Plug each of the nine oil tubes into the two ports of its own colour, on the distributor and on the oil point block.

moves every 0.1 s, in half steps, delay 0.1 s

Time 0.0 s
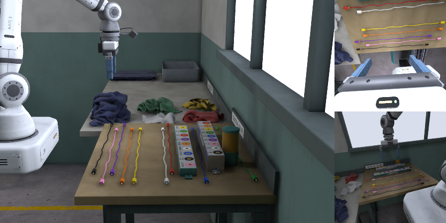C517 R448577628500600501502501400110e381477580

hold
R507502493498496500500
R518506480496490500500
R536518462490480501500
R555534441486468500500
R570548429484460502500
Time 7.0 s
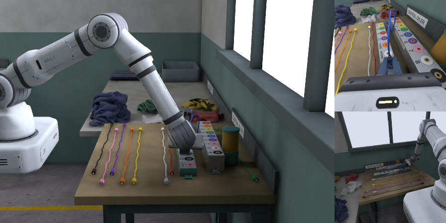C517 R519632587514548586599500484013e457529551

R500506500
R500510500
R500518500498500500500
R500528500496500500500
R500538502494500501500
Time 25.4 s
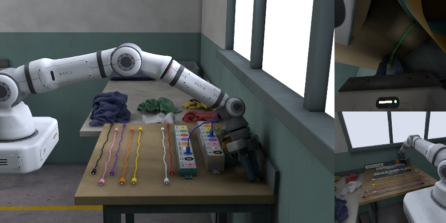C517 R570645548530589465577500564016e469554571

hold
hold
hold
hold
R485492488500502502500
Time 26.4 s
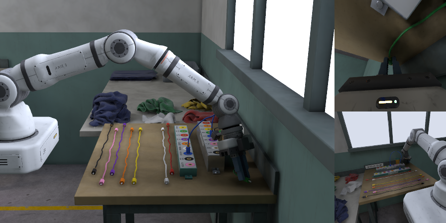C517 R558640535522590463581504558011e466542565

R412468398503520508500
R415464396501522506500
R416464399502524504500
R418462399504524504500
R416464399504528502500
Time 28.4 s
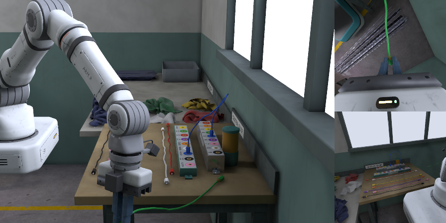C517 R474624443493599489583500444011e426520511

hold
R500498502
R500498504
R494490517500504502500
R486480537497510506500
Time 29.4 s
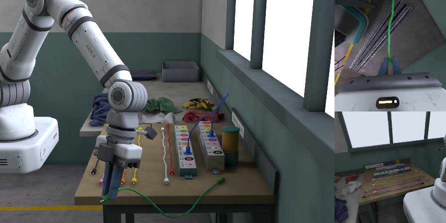C517 R465615465480596482568500427011e423506524

R455458616473530507500
R459462620468524503500
R467466623466518498500
R478470626465512492500
R488474627463506486500
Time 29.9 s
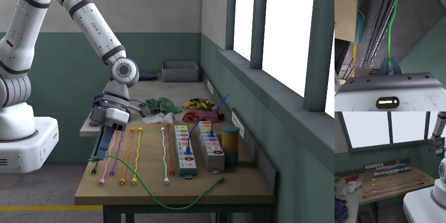C517 R454605497471587460550478416011e414489548

R498478629464500478500
R506484629469494471500
R514488630474488463500
R522492633478484457500
R530494636487480454500
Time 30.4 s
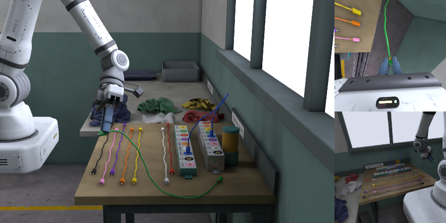C517 R455600532496575435542442430011e403481570

R536498637493478451500
R538502637502480448500
R542504637510480447500
R545506640519482450500
R547508640527484451500
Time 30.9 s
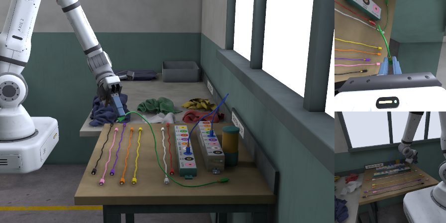C517 R464600568541565437522425437011e399481585

R549510640533488453500
R551514640537490458500
R556518639540494460500
R560522635544496464500
R569528628545500471500
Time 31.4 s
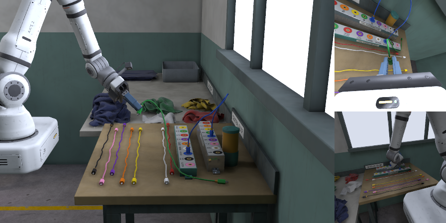C517 R478604605571559461500445416011e404485600

R576532621545502475500
R583540609541504478500
R590546598536504480500
R592550584532506483500
R591552574528506485500
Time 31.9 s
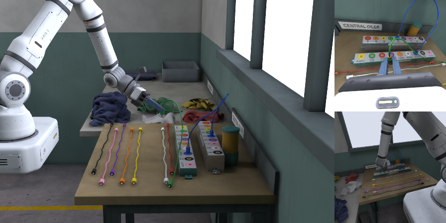C517 R499614634582553479487480403011e418499616

R582552565524504486500
R571552554521502488500
R551548534515502492500
R531542513
R514526501
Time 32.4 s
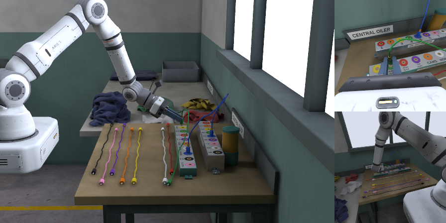C517 R517627648586548484482500402011e432517627

R504510498
hold
R500500500
hold
R502502498
R504506498
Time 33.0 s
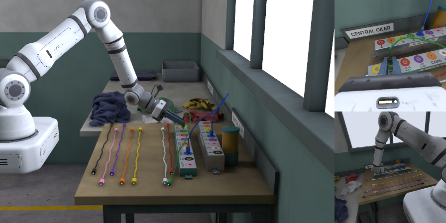C517 R518630648586548485483500402011e434520628

R504508498
R502506500
R500506500
R500508500
R500516500500500502500
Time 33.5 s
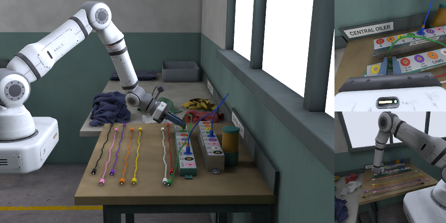C517 R519632648586548485483500402011e435522628

R500522500
R500528498502500504500
R500536498501498508500
R500546500501498510500
R500552500501500512500
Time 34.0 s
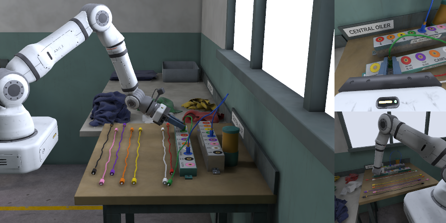C517 R519634648586548485483501401011e436524629

R500550500
R500546500
R502526500499498510500
R502502498499498506500
R502496498
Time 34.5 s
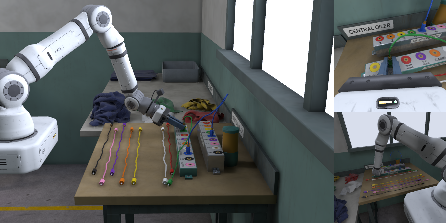C517 R519635648587547485483500402011e436525630

hold
R502496498500500500500
hold
R500500500500500500500
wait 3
R500500500500500500511
hold
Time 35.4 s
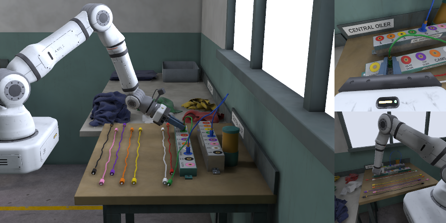C517 R519635648586549486483500401011e436524629

hold
hold
hold
R486490502
R465478504500502498500
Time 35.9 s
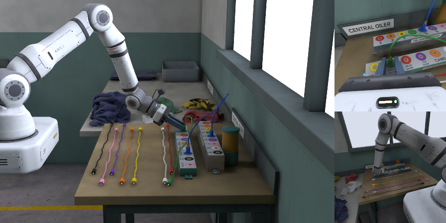C517 R519635648586549486483500401022e436524629

R443466504498502500500
R432460499494502501500
R428454476487506505500
R431450448477510512500
R436450423470514519500
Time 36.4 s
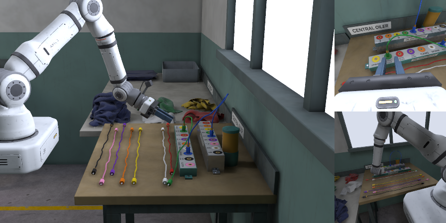C517 R504625647585549481481495402022e426513629

R442450407465516524500
R445452394465518528500
R448454382468522535500
R455460374473526541500
R462468371481530544500
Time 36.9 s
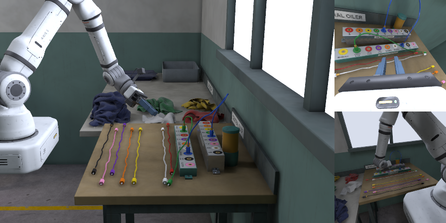C517 R488612621567558454473461412022e416498616

R472478368489534547500
R480488367497536548500
R492498370507538545500
R503506374516538542513
R513514377522536537500
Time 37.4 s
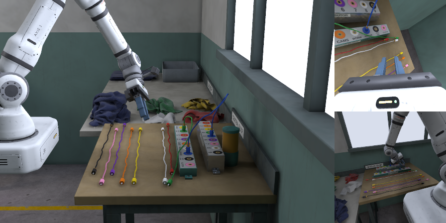C517 R481607586521574437469444423022e418491597

R521522382527534533500
R528530388533532528500
R536538393540528524500
R544550404546518517500
R553562419553512512500
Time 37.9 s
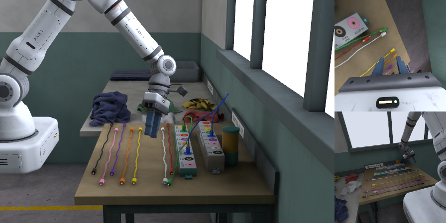C517 R487614555479590461460456419035e433497575

R557568438552504504500
R559572454549498497500
R545560471539496494500
R530544483525498495500
R515524494513498495500
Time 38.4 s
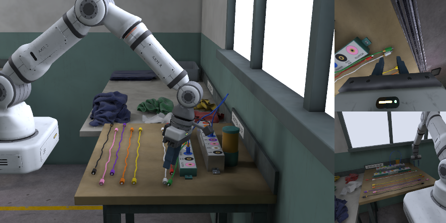C517 R502632539475597505458494409035e448515554

hold
hold
hold
hold
R500504502501492506500
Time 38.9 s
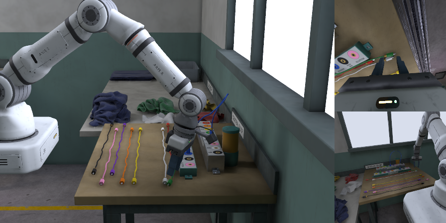C517 R504635538477597511459500409035e450518551

R500508502504482515497
R500516502508476521500
R500522504508476523500
R493528505504484517500
R487530505
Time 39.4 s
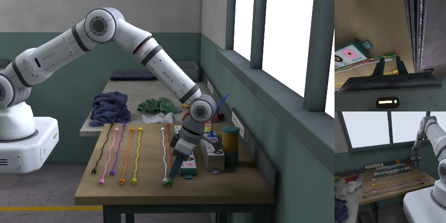C517 R504638539462592510474500403032e456527551

R486524500500498502500
R490516499
hold
hold
R500500500500500498497
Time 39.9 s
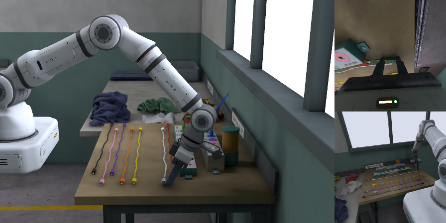C517 R502643539459591510477500403032e458530551

hold
R498502500500500500497
hold
R498500500500500500497
hold
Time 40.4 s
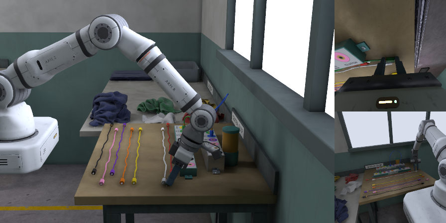C517 R502643539459591510477500403027e458530551

R500500500500500500497
hold
R500500500500500500497
hold
hold
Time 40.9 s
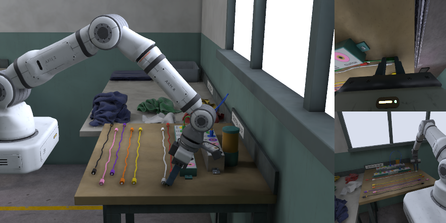C517 R502643539459591510477500403023e458530551

R510494503500498500500
R521490508500494500500
R535492516500490500500
R540496520500488500500
R532504518500490500500
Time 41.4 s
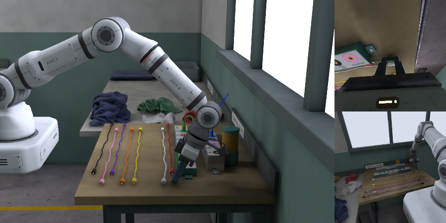C517 R508642542459591508483500402023e459532553

R519508510500494500500
R508506505
hold
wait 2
R500500500500500500513
hold
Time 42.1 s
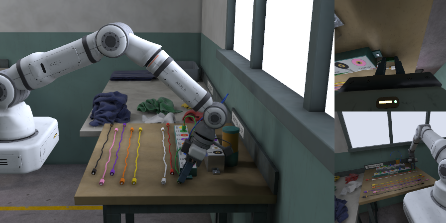C517 R511643544458591506487500401023e462536555

hold
hold
hold
hold
R504488498
R512468497500496498500
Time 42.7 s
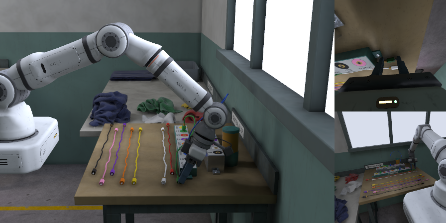C517 R511643544458591506487500401036e462536555

R517446490499484494500
R514430481495468489500
R507428477493452489500
R500436480493442489500
R493454489493440493500
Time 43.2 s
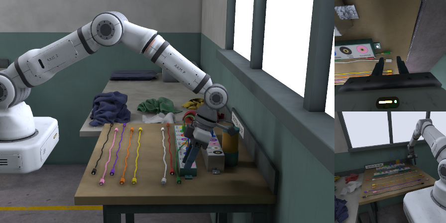C517 R514629540464593494509498400036e457527558

R486470502492438499500
R483486512493436505496
R480496520495438510500
R482506520495438512500
R486514519495438512500
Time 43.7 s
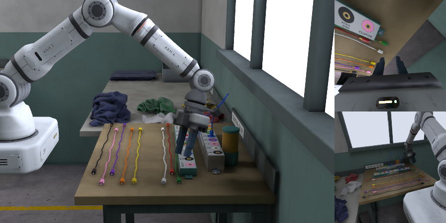C517 R511622541475592471563493423032e450515566

R495528513497442512500
R506542505497450512500
R512548501497462510500
R508548499499480506500
R502534498500492502500
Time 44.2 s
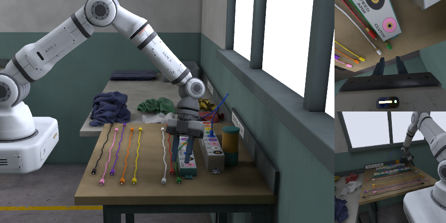C517 R510629544483589458592499461032e452516571

R500516498
hold
hold
hold
R496504500500492500500
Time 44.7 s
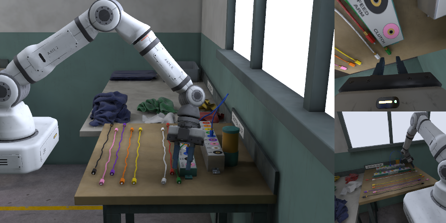C517 R511635544484589456594500467032e454519571

R492508501500482500500
R492518501500478500500
R492528499500480500500
R496532500500488500500
R500530500
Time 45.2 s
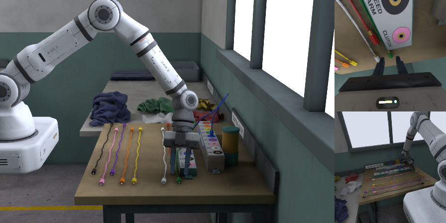C517 R509640544491589454598501481032e453518572

R500524500
R500516500
hold
hold
R498500500500498500468
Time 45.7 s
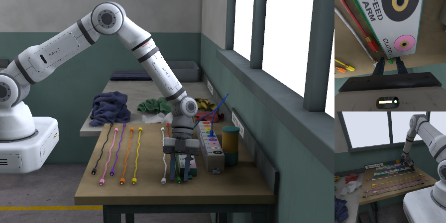C517 R509645544491589454598500482032e455521572

hold
R500500500500500500500
hold
hold
hold
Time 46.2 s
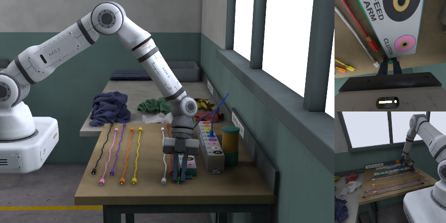C517 R509645544492589454598500483013e455521572

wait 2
R500476500
R500448502
R499424506498504496500
R501414510497508492500
R504406521494516485500
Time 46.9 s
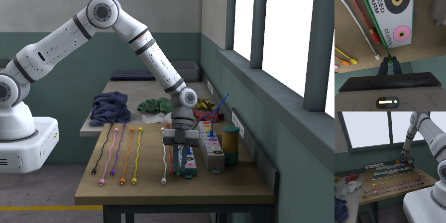C517 R509635544492588454598499482013e451515572

R507402533491524475500
R507398543489532467500
R509396549490536461500
R514398556493538455500
R516402560495540449500
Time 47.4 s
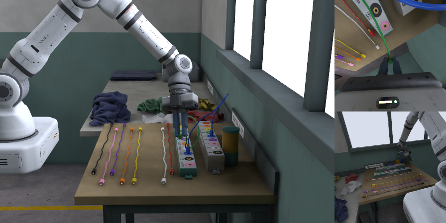C517 R511608554503585448587472460013e437501579

R521412569498542447500
R526426577500540448500
R535442586502540446500
R540458595504538446500
R547474602508536447500
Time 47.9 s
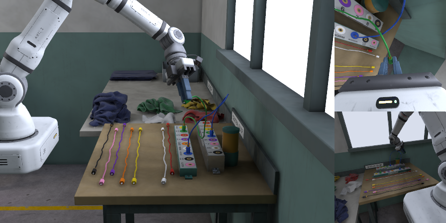C517 R517586573522578441544438435013e427494588

R553490608510536445500
R555506610512536445500
R555518608514534447500
R550530600516536447500
R545540589518536446500
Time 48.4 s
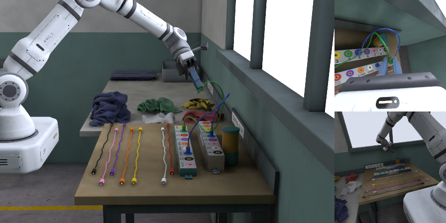C517 R531584603538568437486437423013e434504603

R536554572518538446500
R528568555518538448500
R520588536515540449500
R512600521513540451500
R505600511511536455500
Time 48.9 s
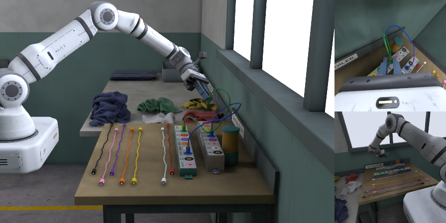C517 R540601621544557431434469432013e444524618

R502590504510530459500
R502570498507520469500
R502548496504512480500
R502524498
R500506500502500498500
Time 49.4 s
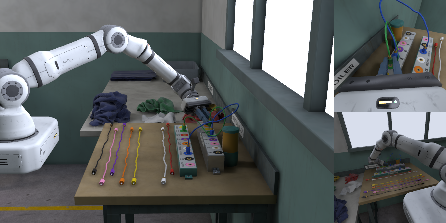C517 R541623622544548424414499450013e451543625

hold
hold
R502502498
R504504496
R504504496
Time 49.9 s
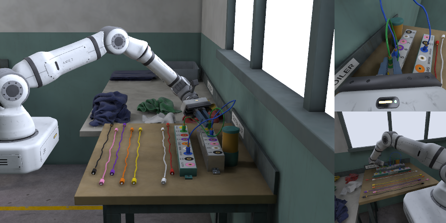C517 R542624622544549425414500450013e451544625

R502504496
R500506498
R498510500
R498516500
R498524500502500502500
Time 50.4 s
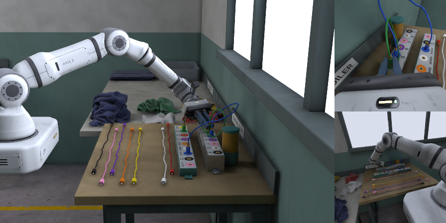C517 R542626621544549425414500450013e452545625

R498532500504500504500
R498540500505500507500
R498550500507500507500
R498556500509500509500
R498552500
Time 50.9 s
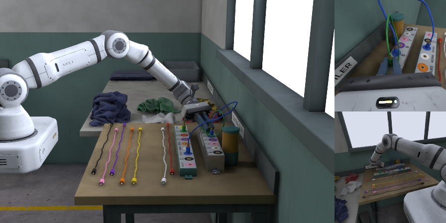C517 R542628621545548424414501450013e453548625

R498548500
R500524500505500507500
R500502500500500504500
R500496500
hold
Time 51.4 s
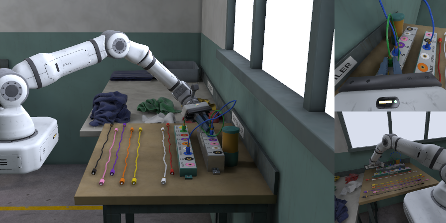C517 R542628621544548424414500450013e452547625

hold
R498498500
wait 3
R498498500500500500510
R498498500500500500509
hold
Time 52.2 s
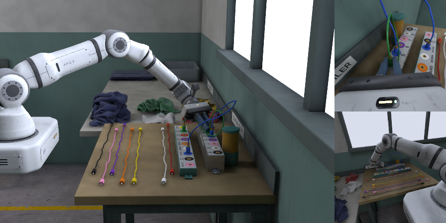C517 R542628621544549425414500450013e452547625

hold
R497496506
R490484519
R485462529498496504500
R489434527497488510500
